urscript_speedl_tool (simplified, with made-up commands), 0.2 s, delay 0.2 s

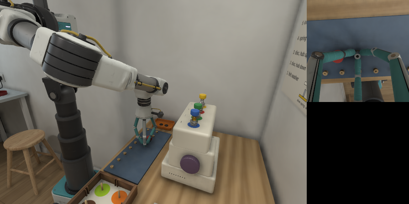R -37 472 662, 0 100 0, -85 0 -52, 12, tips 0 -13 199, 10 5 200, -11 6 200. Base. Camera 500, 0 36 93, 100 -1 0

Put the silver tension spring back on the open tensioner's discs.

speedl(in_tool([0.000, 0.000, 0.000, 0.00, 0.00, 0.00]), a=5)
rq_move(255)
set_thumb([0.000, 0.038, -0.013])
set_index([-0.050, -0.028, -0.022])
set_middle([0.052, -0.026, -0.023])
set_base([0.000, 0.000, 0.00])
